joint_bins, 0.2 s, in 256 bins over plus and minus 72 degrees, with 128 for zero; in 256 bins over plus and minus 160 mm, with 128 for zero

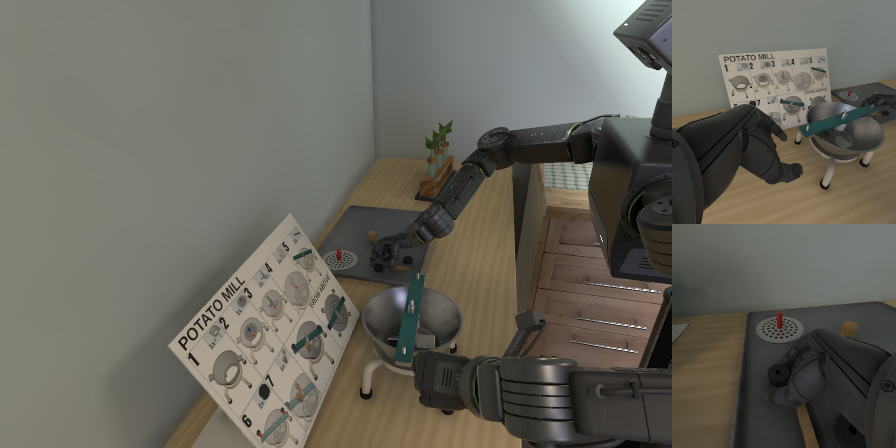R joints 73 39 -107 98 11 -48 145, 593 -98 839, 33 55 -77, 86 -50 0, 23, tips 13 14 105, 13 64 106, 5 37 62, -8 34 55, -18 33 50. L joints 65 114 -76 113 144 -44 -13, 367 412 1036, -1 -64 -77, -100 0 0, 23, tips 13 -14 104, 13 -64 105, 5 -36 62, -8 -34 56, -17 -33 50. Torso joints 719. Base. Camera 340 841 1498, 33 -82 -47, -94 -33 -7

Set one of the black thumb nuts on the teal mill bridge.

128 128 128 128 128 128 128 52 128 132 128 128 123 128 128 128 128 128 128 128 128 128 128 128 128 128 128 128 128 128 73 128 128 128 128 128 128 128 128 128 128 128 128 128 128 128 128 128 128 128
